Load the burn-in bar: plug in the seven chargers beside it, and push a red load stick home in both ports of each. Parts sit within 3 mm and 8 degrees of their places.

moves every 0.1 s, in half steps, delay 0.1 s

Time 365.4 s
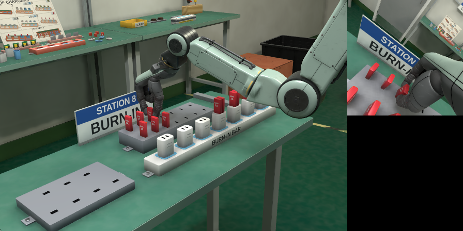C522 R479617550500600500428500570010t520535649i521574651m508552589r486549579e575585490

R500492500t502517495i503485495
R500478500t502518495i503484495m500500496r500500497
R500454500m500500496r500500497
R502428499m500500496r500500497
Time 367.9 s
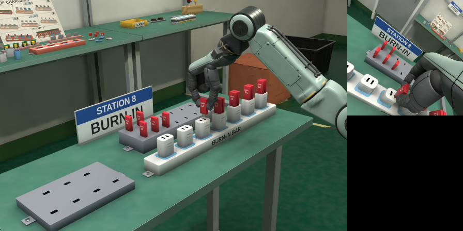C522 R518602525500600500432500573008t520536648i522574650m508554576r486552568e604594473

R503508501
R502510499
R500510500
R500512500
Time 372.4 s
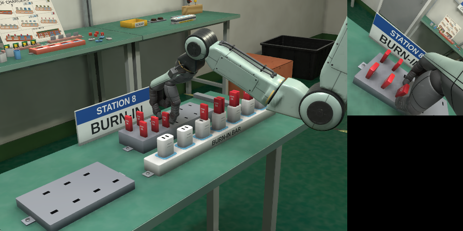C522 R491617539500600500428500570018t520530649i521583650m508552590r486548579e586590483

hold
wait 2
Rt499503500i499499500
Rt500504500i500497500
Rt500504500
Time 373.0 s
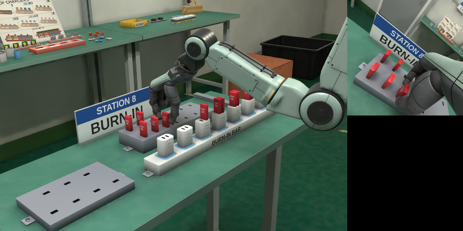C522 R490617539500600500428500570014t520533649i520581650m508552590r486548579e586590483

Rt500504500i500497500
Rt500504500i500497500
Ri500497500
Rt499504500i500497500
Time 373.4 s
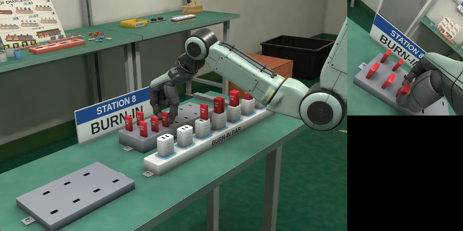C522 R491617539500600500428500570010t520537649i521578650m508552590r486548579e586590483

Rt499498500i500496500
Rt500502499i500498499
Rt501509497i501493498m500500497r500501498
Rt502516496i502489497m500499496r500500496
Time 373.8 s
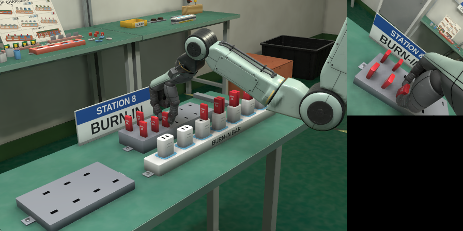C522 R490617539500600500428500570008t519537648i521577649m508553589r486548579e586590483

Rt502516495i502486496m500500496
R500492500m500500496r500500497
R500480500m500500496r500500497
R500456500t501514496i502485496m500500496r500501497
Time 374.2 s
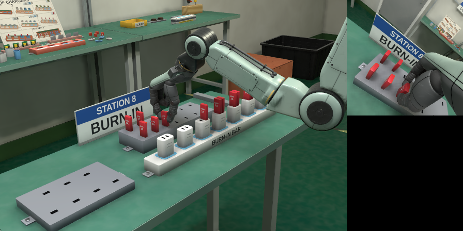C522 R491614539500600500428500570006t520539648i521577650m508552583r486549574e586590483

R502430499m500500496r500501497
R508420494m500500496r500501497
R519432484
R536454472500502500500t502515496m500501497r500501497
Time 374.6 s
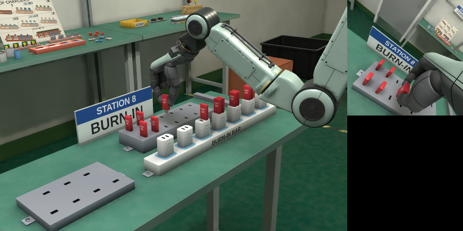C522 R493600537500600500428500570006t519539648i521576650m508553579r486550570e582589485

R552476460500504500500
R564492452499504498500
R567498455499504498500m500501499r500501499
R562504462499504498500
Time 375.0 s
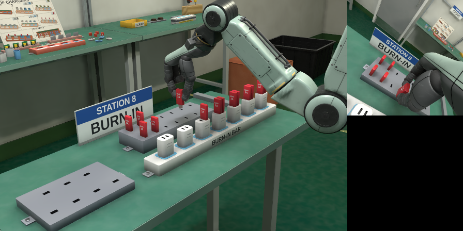C522 R506596528499600501430499572007t520539648i521576650m508554576r486551568e591592479

R554508470497504499500
R543514478
R528520485499500498500
R514522491
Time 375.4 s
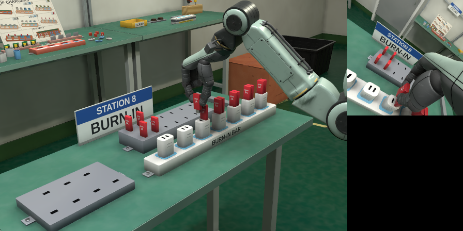C522 R515599523500600500432500573007t520539648i521576650m508554576r486551568e601594474

R505518497
R500510500
R500504500
hold
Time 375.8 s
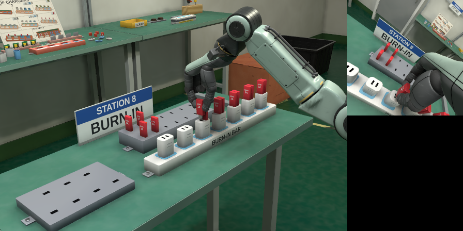C522 R516602522500600500432500573007t520539648i521576650m508554576r486551568e603594473

R500500500
hold
R502502499503500501500
R504504498507500506500
R505506497507500506500
